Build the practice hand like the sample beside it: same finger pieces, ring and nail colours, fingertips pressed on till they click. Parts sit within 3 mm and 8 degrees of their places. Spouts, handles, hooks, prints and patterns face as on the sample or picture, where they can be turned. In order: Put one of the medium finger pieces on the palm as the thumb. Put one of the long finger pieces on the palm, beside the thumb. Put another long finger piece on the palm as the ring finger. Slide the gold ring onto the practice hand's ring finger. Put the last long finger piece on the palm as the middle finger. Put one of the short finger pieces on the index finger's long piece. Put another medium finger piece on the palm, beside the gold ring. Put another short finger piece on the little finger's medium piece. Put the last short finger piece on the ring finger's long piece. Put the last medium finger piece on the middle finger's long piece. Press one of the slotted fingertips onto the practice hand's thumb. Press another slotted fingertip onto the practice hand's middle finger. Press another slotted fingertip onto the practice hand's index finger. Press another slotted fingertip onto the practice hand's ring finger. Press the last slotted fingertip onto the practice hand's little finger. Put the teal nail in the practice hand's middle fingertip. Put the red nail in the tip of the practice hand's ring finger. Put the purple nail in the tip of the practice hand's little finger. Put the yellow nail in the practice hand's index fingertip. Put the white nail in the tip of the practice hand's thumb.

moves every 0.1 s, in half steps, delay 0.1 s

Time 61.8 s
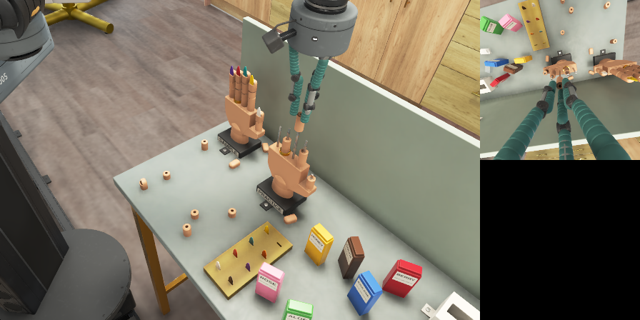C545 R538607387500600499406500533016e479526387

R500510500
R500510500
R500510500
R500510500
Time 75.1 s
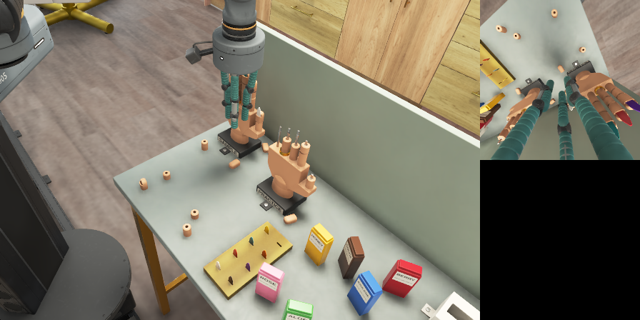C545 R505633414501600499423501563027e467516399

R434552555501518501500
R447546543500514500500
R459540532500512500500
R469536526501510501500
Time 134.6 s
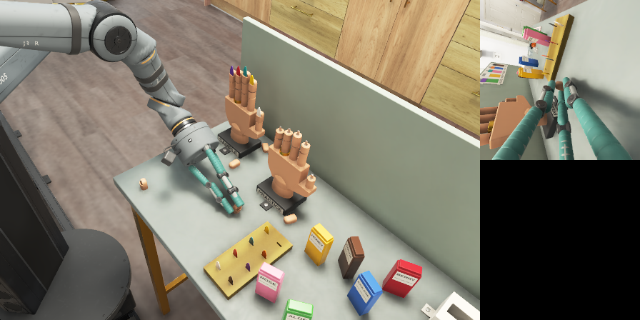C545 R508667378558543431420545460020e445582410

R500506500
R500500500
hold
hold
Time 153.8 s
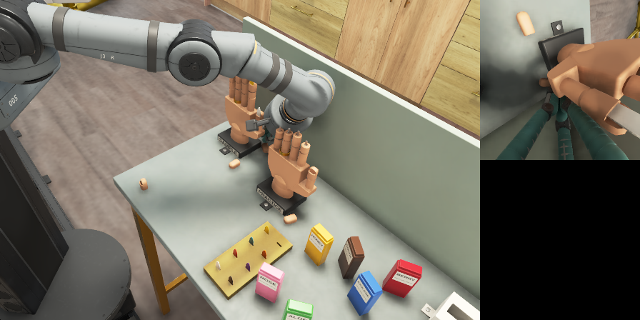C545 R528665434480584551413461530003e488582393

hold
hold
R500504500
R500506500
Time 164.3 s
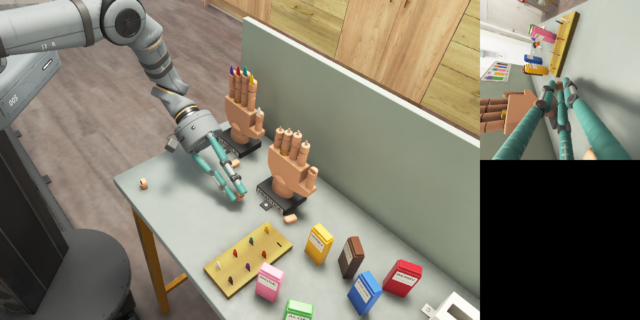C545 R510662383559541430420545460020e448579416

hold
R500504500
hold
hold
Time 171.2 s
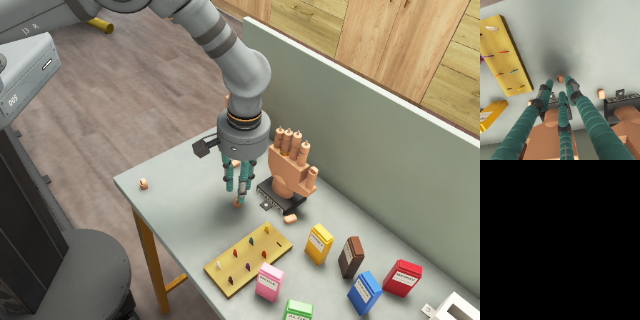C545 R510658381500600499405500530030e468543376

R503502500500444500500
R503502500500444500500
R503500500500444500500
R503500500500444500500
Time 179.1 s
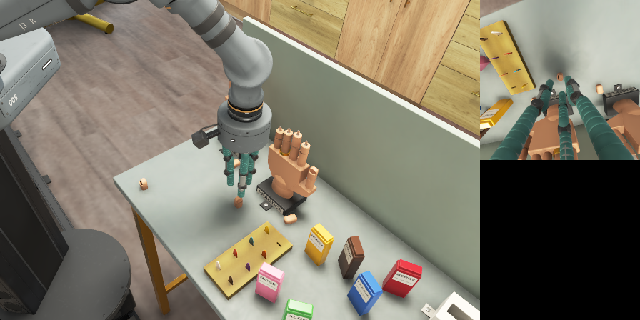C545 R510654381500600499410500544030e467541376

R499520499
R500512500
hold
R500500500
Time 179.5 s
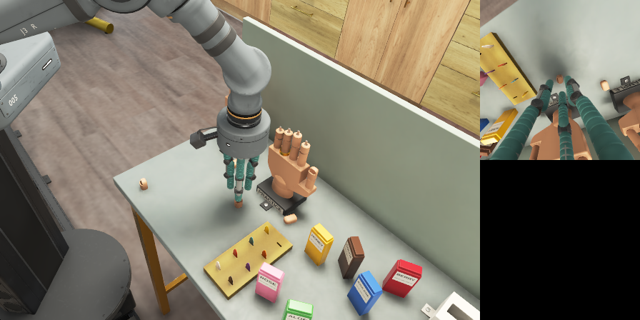C545 R510657381500600499416500555030e467543376

hold
hold
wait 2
R508512503
R514524506
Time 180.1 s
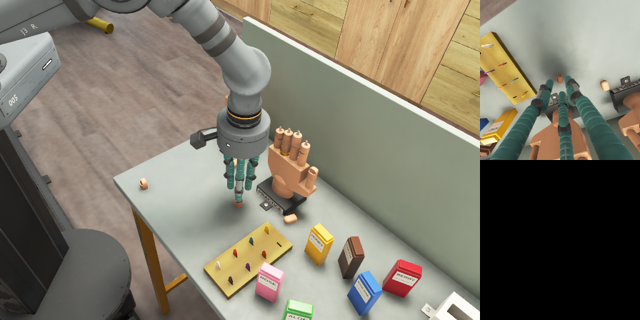C545 R510658381500600499416500555030e467543376

R512534508
R506536503
R500532500501498499500
R500524500
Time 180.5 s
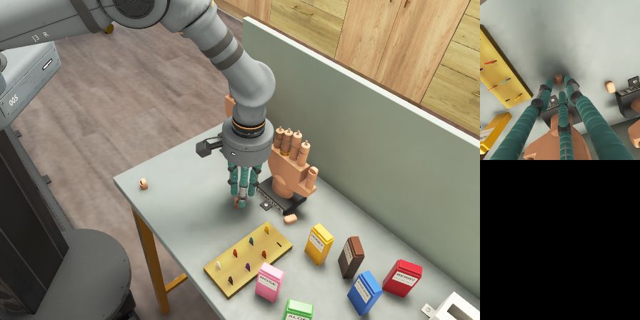C545 R512665382499600499416500554030e470549377

R500514500500500500500
hold
hold
R500500500500500500478
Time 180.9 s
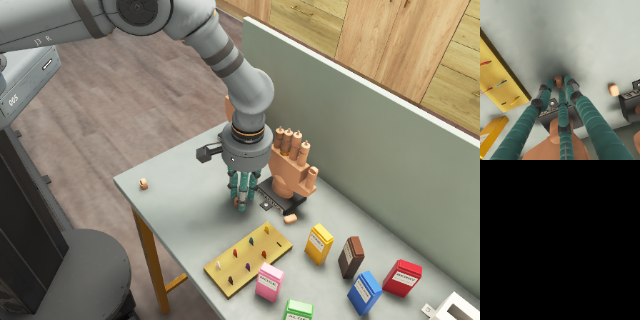C545 R512667382500600499416500554030e471551377

hold
R500500500
hold
hold
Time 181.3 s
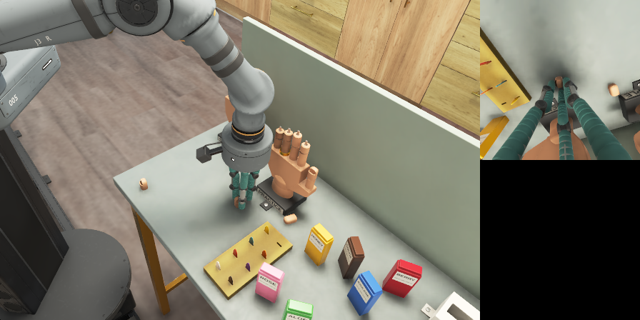C545 R512667382499600499416500554020e471552377

hold
hold
hold
R500480500
R500456500
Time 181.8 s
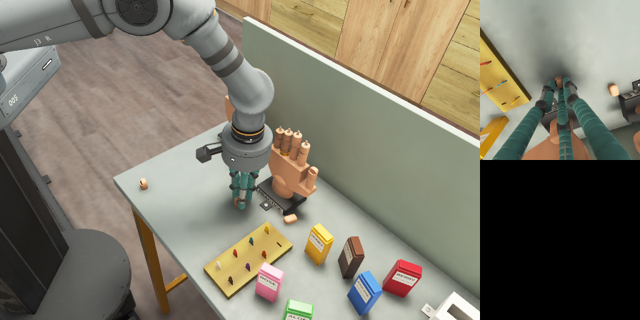C545 R512667382499600499416500554019e471551377

R503426500500502500500
R503404500500506500500
R508392500501514501500
R514392501500520503500
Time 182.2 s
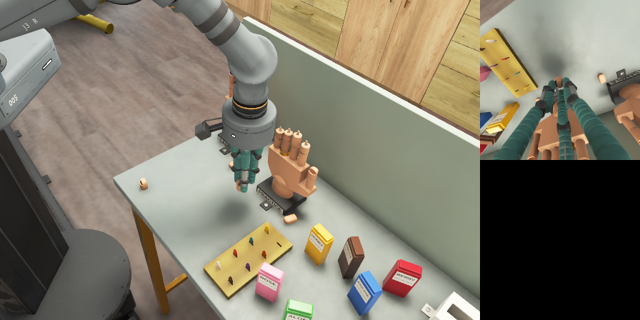C545 R513649382501600500418501557019e467541377

R522394504500530503500
R529400505499542501500e494472505
R537414504499550501500
R538430503500554500500
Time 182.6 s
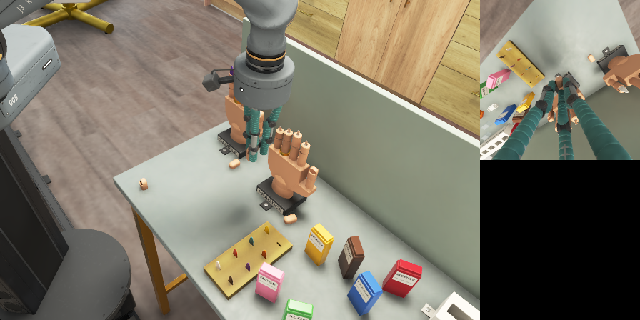C545 R518627383500600499435500576019e464530377

R541450506500556500500
R541462506499556501500
R541470506499556501500
R542472505499556499500
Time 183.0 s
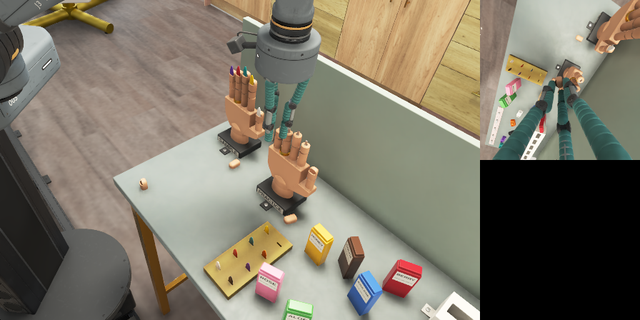C545 R526616384499600499472500596019e468530379

R541476503499556499500
R539478504500556500500
R539482504500554500500
R537490504499548499500
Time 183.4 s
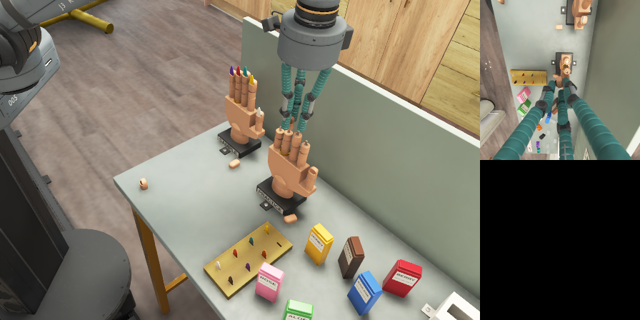C545 R535611385499600500515501599019e476535383

R522502504499530499500
R508512500499512499500
R503510497
R501504499
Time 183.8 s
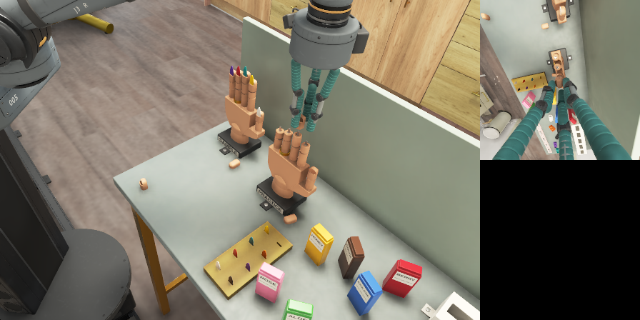C545 R539611385500600499534501594019e480540386

hold
R501500501500500500500
hold
hold
hold
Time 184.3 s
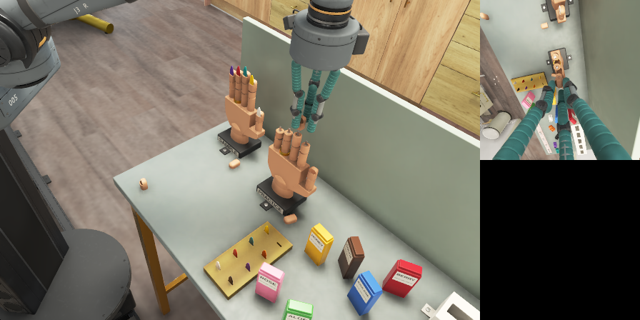C545 R539612385500600499534501594019e481541386

R499502501
R499506501500498500500
R500510500
R499510499
R499510499
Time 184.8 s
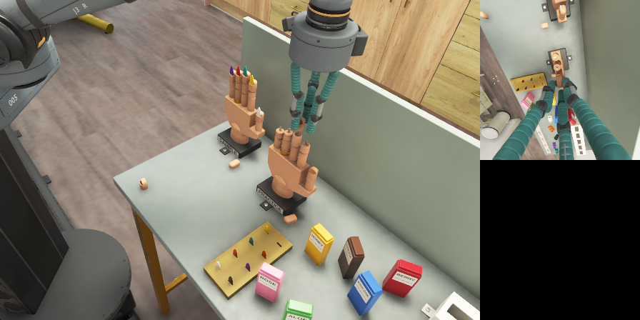C545 R539613385500600499533501594019e480541386

R500510500
hold
R500508500
hold
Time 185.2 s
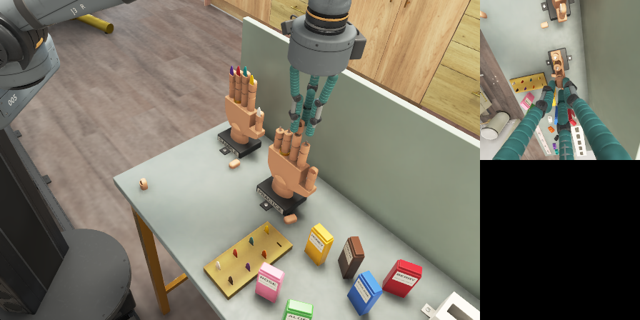C545 R539614385500600499533501594019e480541385

hold
R500512500
R501516501
R501520501
R501524501
R499528501
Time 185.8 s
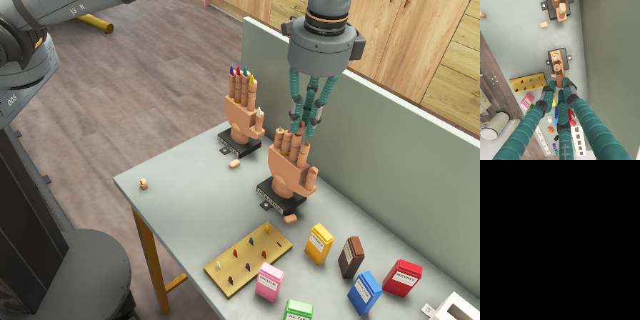C545 R539615385501600499533501594019e480541385

R500532500
R500536500
R500540500
R500544500
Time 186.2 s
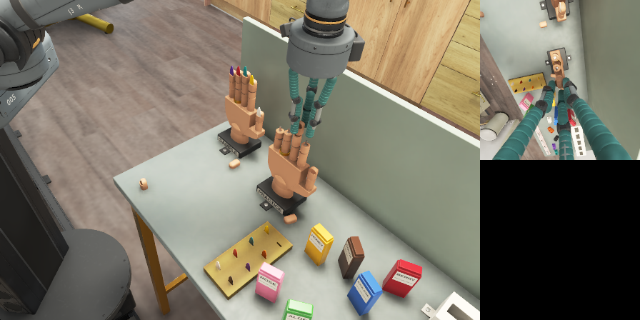C545 R539615385502600500533500594019e480541384

R500548500
hold
R499540501
hold
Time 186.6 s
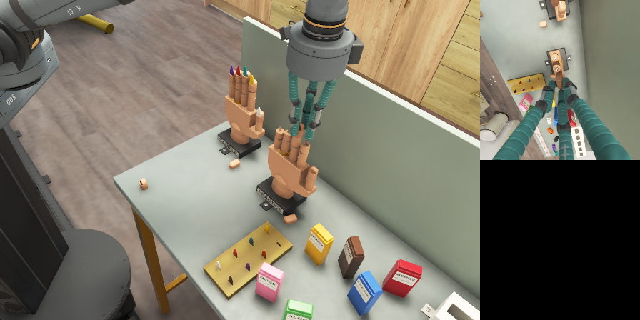C545 R539616385502600500533500594019e480541384

hold
R500532500
R500526500
R499518501
R499510501500500503500
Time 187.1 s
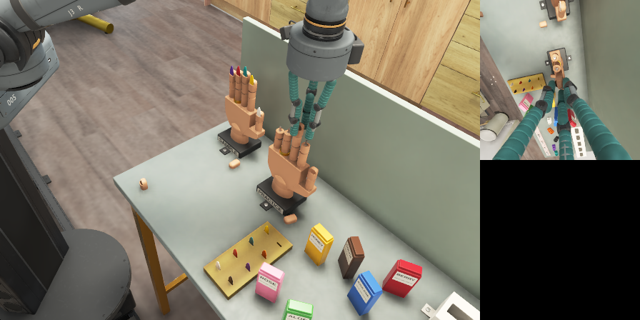C545 R539616385501600500533500594019e480541384

R499502501
R499496501
hold
hold
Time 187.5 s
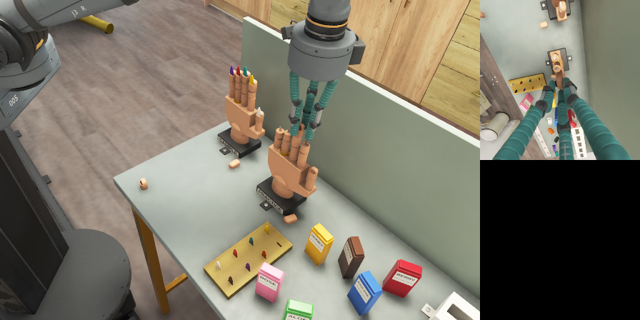C545 R539616385500600499533501594019e480541385

hold
R499496501500500500510
R499498501500500500506
hold
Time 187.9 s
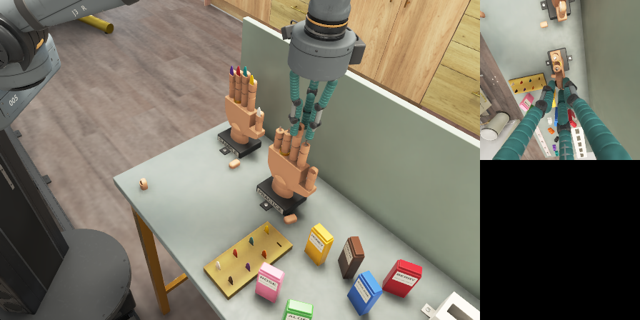C545 R539616385500600499533501594022e480541385

hold
hold
hold
hold
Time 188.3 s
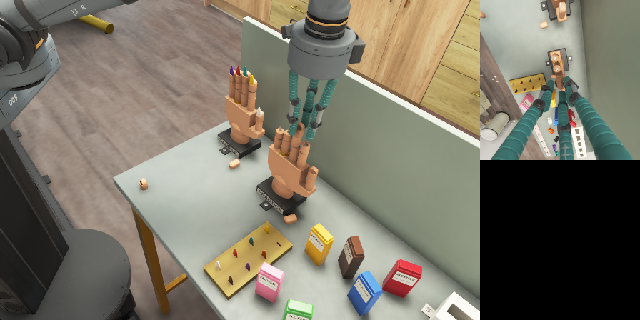C545 R539616385500600499533501594025e480541385

R500486500
R500470497500498500500
R499466490501486499500
R496472484503472497500
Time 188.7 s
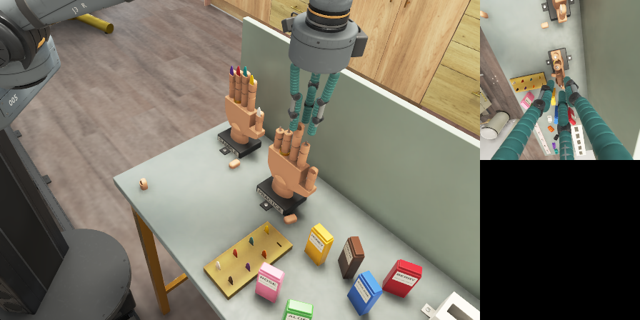C545 R539612385500600500531500595025e480540385

R494482473503460494500e483486470
R493492469505452493520
R493496466503448492500
R494498467503446492500
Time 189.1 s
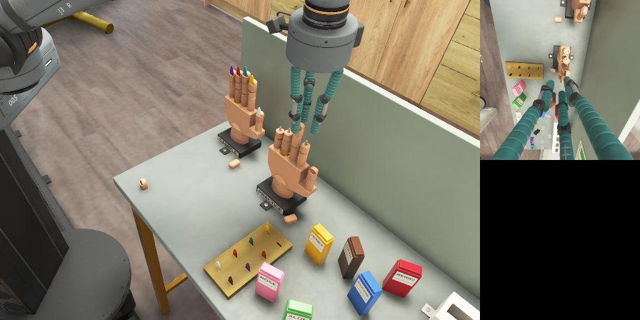C545 R538608379504600503500497600027e477537380

R494500467502446490500
R493504466502446490500
R493514466500446489500
R494528470500448489500
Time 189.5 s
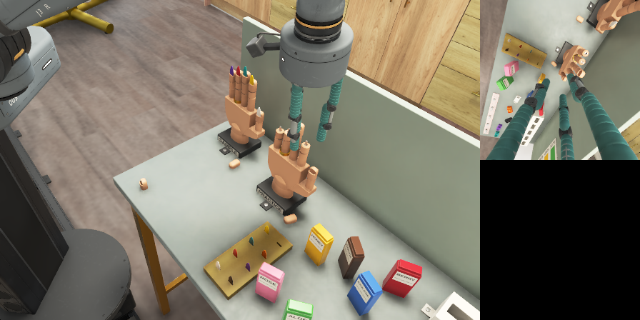C545 R536609372509599507459498591045e472533372

R496550472499450490500
R498568474499454490500
R498582480500464492500
R499586487499474493500
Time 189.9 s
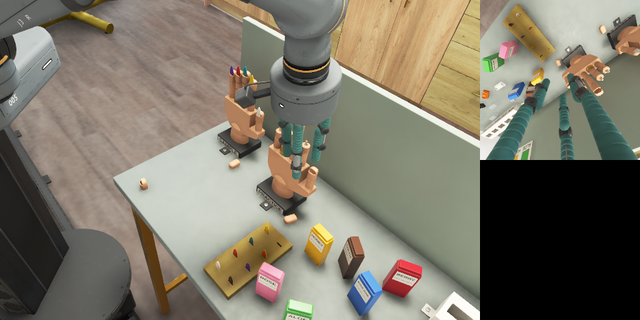C545 R536621366513599511429502570045e469535365

R502588493497482494500
R503586497499488496500
R501588499500492497500e510554491
R501586499500494497500
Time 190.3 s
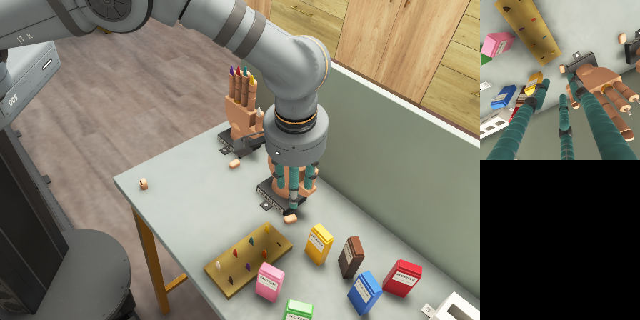C545 R536640364515598512420505560045e470543362

R503582500
R503572503
R503554503
R501532501
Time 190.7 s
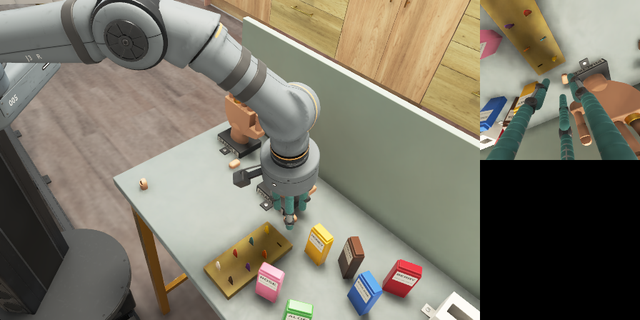C545 R536657365515598512419505559045e473555361

R500514500
hold
hold
hold
hold
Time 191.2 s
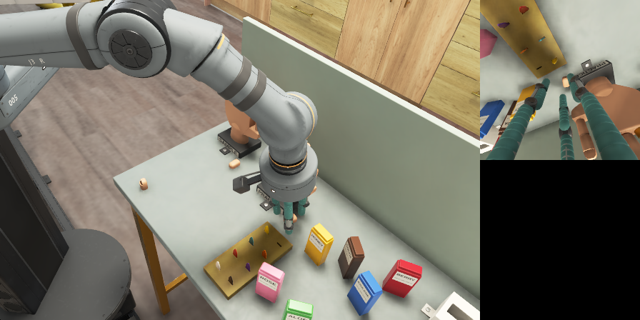C545 R536660365516598512419506559045e474558361

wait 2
R503512503
R507524507
R507530510
R507528507
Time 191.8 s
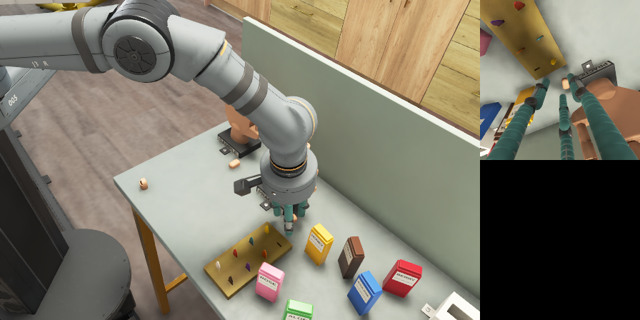C545 R537664366515598512419505559045e475560362

R504522504
R501518501
R501510501
hold
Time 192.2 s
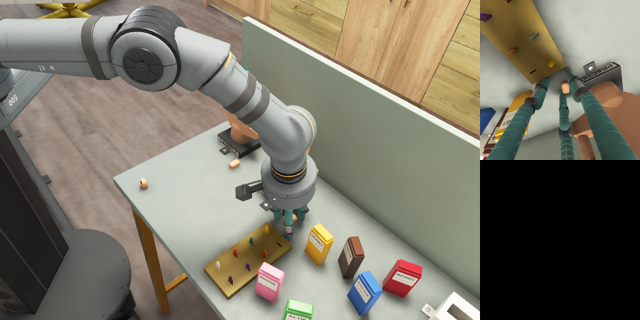C545 R538668367515598512419505559045e477564363

hold
R500500500500498500486
hold
hold
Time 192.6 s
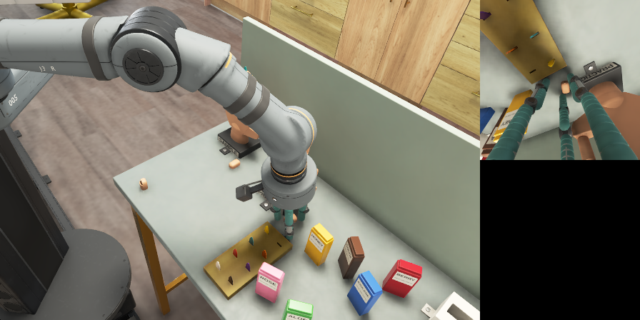C545 R538668367516598512419506558044e477565363

hold
hold
hold
hold
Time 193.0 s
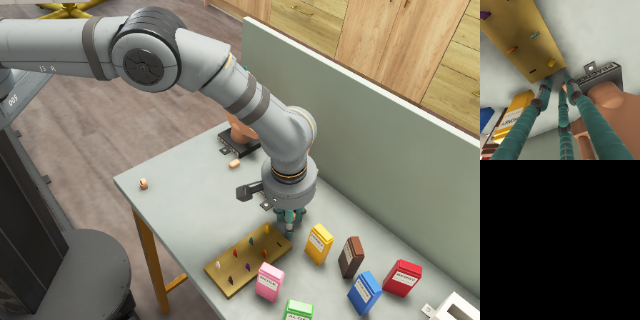C545 R538668367515598512419506558031e477565363

hold
R497486497
R494474497500502500500
R497472497501508501500
R501480499503518503500
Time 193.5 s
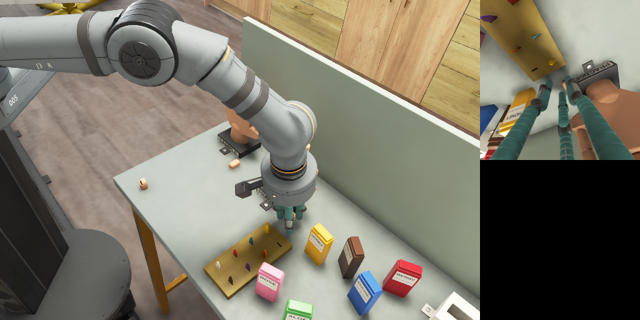C545 R537665366516598512420506559031e476562362

R510492502506528503500
R511502503508534506500
R511506503508538506500
R513506502508538506500
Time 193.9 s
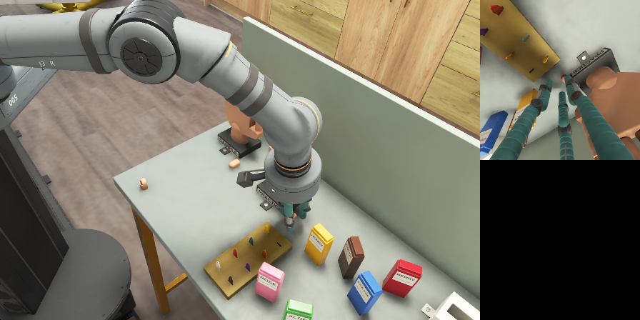C545 R539663367515598513434500576031e477561363

R514504503508538506500
R513506505508536506500
R511506503507532505500
R510504502506528503500
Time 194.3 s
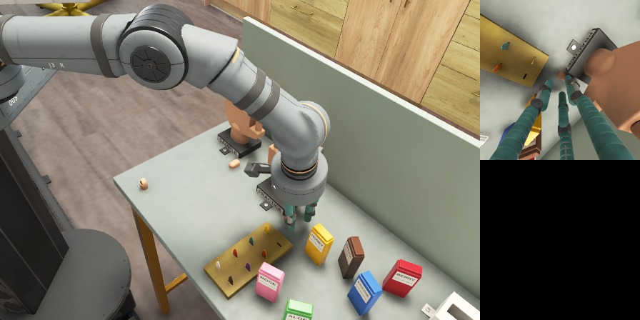C545 R542665367515598515458492591031e479564363

R506502500504516502500
hold
R500500500
hold
hold
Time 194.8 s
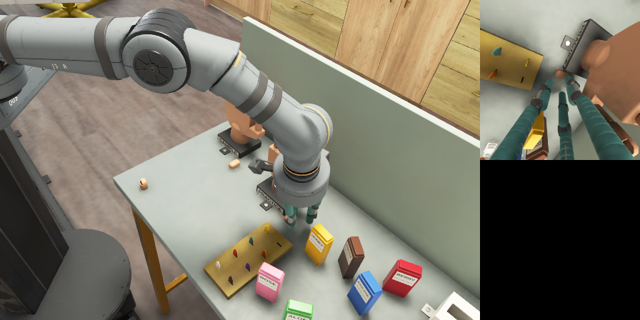C545 R543665368515598516468490594031e480565363

R500502500
R501504501
R503506500
R500508500
R500506500
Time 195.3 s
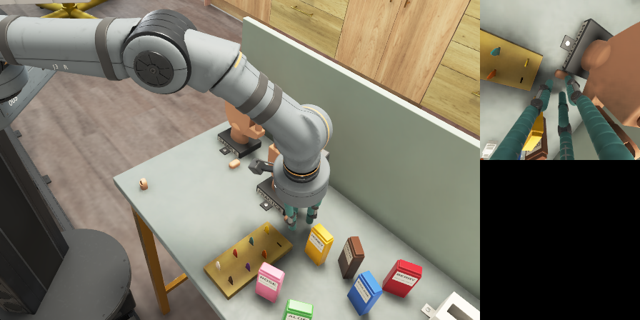C545 R543666368515598516468490594031e480566364

R500506500
hold
R500500500
hold
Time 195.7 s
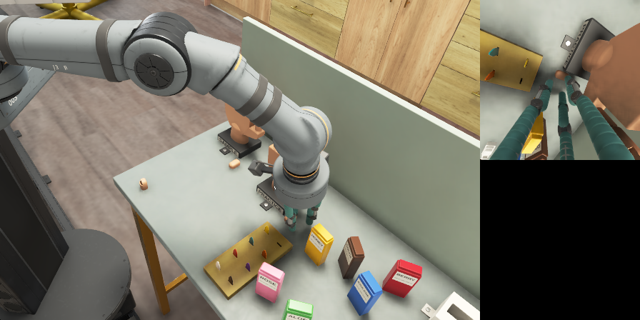C545 R543667368515598516468490594031e480567364

hold
hold
hold
hold
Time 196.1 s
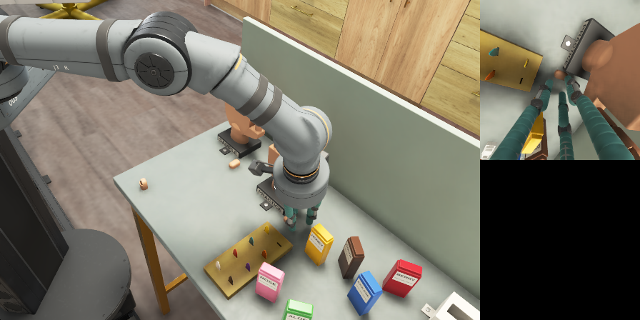C545 R543666368515598516468490594031e480566364

R500502497496492498500
R502502496493480498500
R502502493492470497500
R503502492490462498500
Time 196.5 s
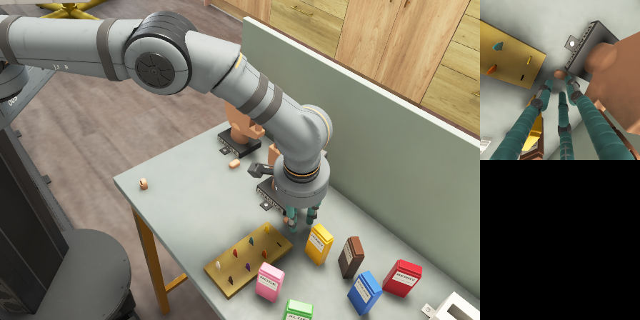C545 R543666367515598514458493591032e480567364

R503502492490466498500
R503502494493474498500
R500502497496486498500
hold
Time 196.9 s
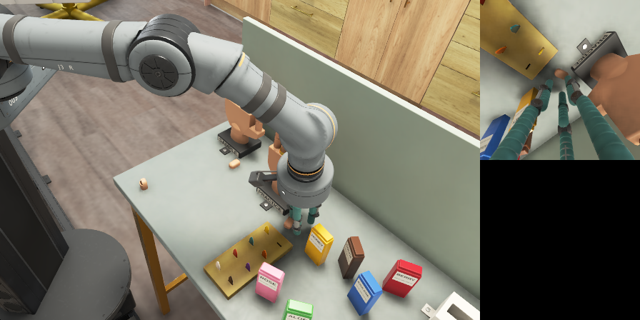C545 R544666366513598512439498579031e481568365

hold
R502504496497484500500
R506504495494468497500
R507504493494464497500
